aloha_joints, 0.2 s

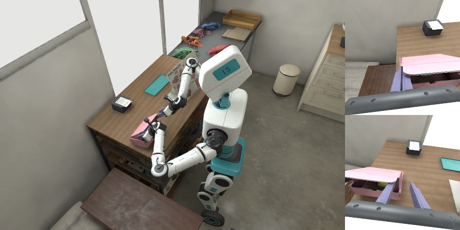R joints 104 20 -105 119 -126 87 114, 501 -51 1015, 69 -6 -72, -14 -99 -6, 52. L joints 81 48 -88 120 41 -71 73, 560 151 985, 69 -11 -71, -12 -99 4, 2. Torso joints 387. Base. Camera -28 985 2232, 26 -63 -73, -94 -33 -4
[1.416, 0.834, -1.538, 2.091, 0.719, -1.232, 1.281, 0.02, 1.820, 0.344, -1.840, 2.085, -2.192, 1.511, 1.990, 0.41, 0.387, 0.000, 0.000, 0.000]

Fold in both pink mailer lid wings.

[1.391, 0.852, -1.549, 2.110, 0.657, -1.208, 1.297, 0.00, 1.801, 0.660, -1.858, 2.157, -2.234, 1.179, 1.693, 0.59, 0.387, 0.000, 0.000, 0.000]
